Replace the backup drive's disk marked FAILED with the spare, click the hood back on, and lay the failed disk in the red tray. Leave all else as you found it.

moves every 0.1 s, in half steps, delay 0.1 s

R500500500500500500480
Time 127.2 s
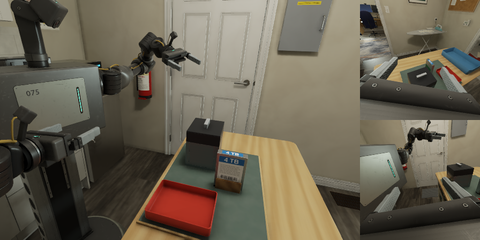C522 R431555365523507597597495477110e365589283 L510523462569529433428516433110e444533560

R505500496500506503500
R512502489500514507500
R517502483499522513500
R522504476500528517500
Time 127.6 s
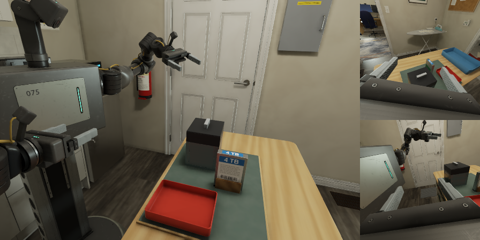C522 R433556364531508595595499469090e363589282 L510523462569529433428516433110e444533560

R526504474501532519500
R527504473500534520500
R527504473500534520500
R526506471500534520500
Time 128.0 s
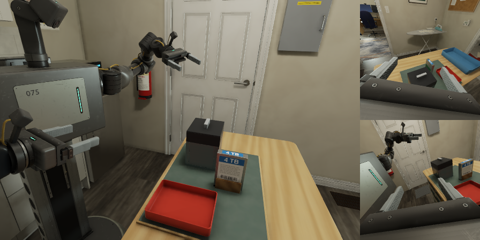C522 R439557358551514585584512448090e359587280 L510523462569529433428516433110e444533560

R524506472500534520500
R526504471499534518500
R526506471499534518500
R524506472500534520500
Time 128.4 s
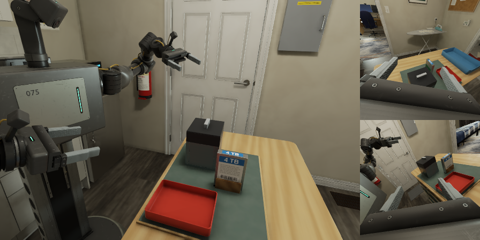C522 R445558351569524568564524427090e359583278 L510523462569529433428517433110e444533560

R524506472500534520500
R523506471500534520500
R522508469500534520500
R522508469500532520500
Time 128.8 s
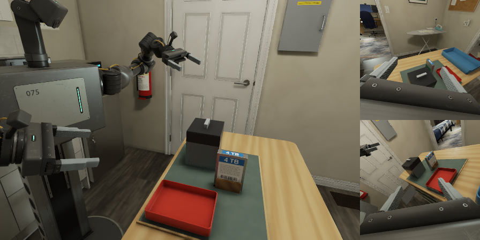C522 R449559346578533553544531416090e362575275 L510523462569529433428517433110e444533560

R522506469500532520500
R522506472500534520500e531424488
R520506470499534518500e527410490
R519506469497534520500e529406492
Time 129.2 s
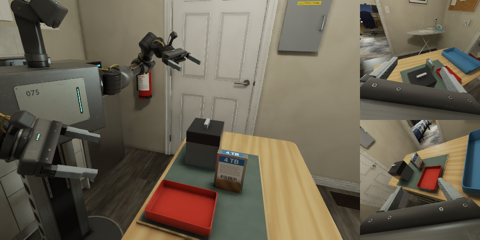C522 R454561340583545533518535408090e368561273 L510523462569529433428517433110e444533560

R518506470500534520500e534410500
R518506470500534520500e536404506
R518508470500534520500e539406513
R518506470498534521500e540404518
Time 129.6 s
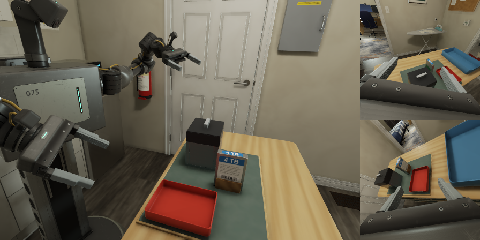C522 R458562334582556513491536407090e375542274 L510523462569529433428517433110e444533560

R518506470500532520500e538412525
R516506468500534520500e536412529
R515506469500534520500e532408534
R515504469498534521500e531406539
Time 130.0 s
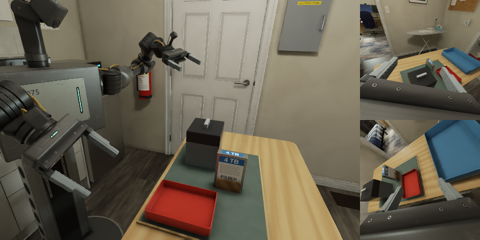C522 R462564326572569492461532414090e382524279 L510523462569529433428517433110e444533560

R514506472498532521500e531416542
R514506472500532520500e530426545
R513506471500534520500e531430549
R512504472500534520500e532438551
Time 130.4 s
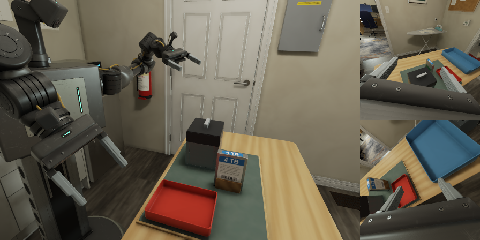C522 R464565321560577478440525424090e388508288 L510523462569529433428517433110e444533560

R513504473500534520500e534446554
R513504473500534520500e536452556
R513504473500534520500e536458556
R513504473500534520500e540464558
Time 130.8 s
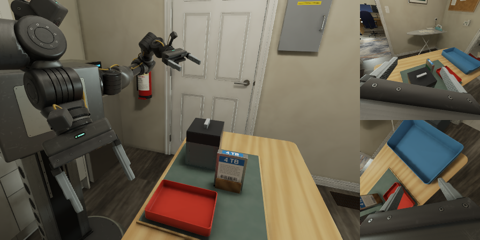C522 R467566315538585465418514444090e396498300 L510523463569529433428516433110e444533560

R511504475500532520500e541472559
R511504475499532518500e541476564
R509502479497528517500e538482559
R507500483499522513500e529488546
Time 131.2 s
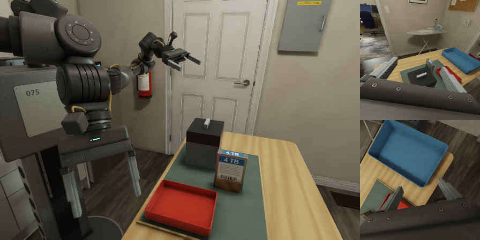C522 R469567311521589458408503461090e404493312 L510523462569529433428517433110e444533560

R503500490500514507500
hold
R499500498
hold
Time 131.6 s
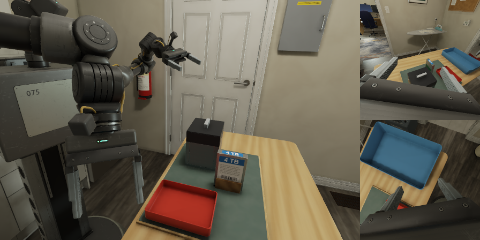C522 R470567309515589457406500467090e406492315 L510523462569529433428517433110e444533560

hold
B500500501
B500500506
B500500515
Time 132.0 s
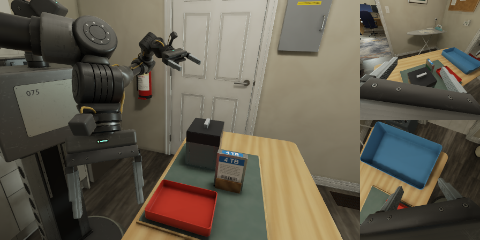C522 R471567310515589457406500466090e407492315 L510523463569529434428516432110e443533560

B500500526
L498500504 B500500536
R502498503 B500500546
B500500553
